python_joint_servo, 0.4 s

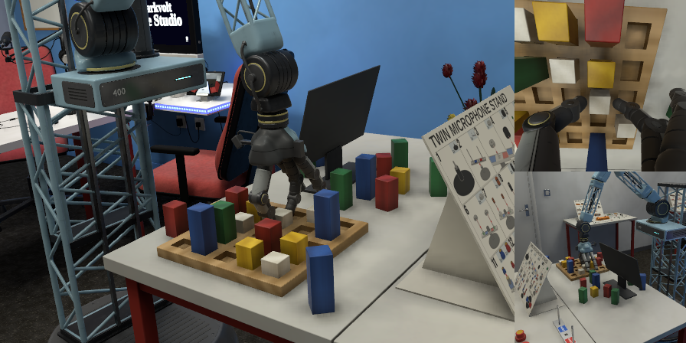R joints 6 44 3 114 -3 22 -95, 653 -34 852, 1 1 -100, -7 100 1, 45, tips 0 -35 176, 30 117 163, 0 32 178, -30 115 165. Torso joints 568. Camera 1394 -863 1302, -66 68 -31, 73 67 -7
arm.servo_j([0.100, 0.763, 0.047, 1.990, -0.061, 0.379, -1.653])
arm.gripper.move(0.045)
arm.move_thumb(0.000, -0.035, 0.176)
arm.move_index(0.030, 0.117, 0.163)
arm.move_middle(0.000, 0.032, 0.178)
arm.move_ring(-0.030, 0.115, 0.165)
torso.move(0.568)

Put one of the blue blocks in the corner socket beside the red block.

arm.servo_j([0.095, 0.680, 0.060, 1.932, -0.064, 0.526, -1.637])
arm.gripper.move(0.049)
arm.move_thumb(0.000, -0.037, 0.176)
arm.move_index(0.030, 0.124, 0.158)
arm.move_middle(0.000, 0.035, 0.178)
arm.move_ring(-0.030, 0.124, 0.157)
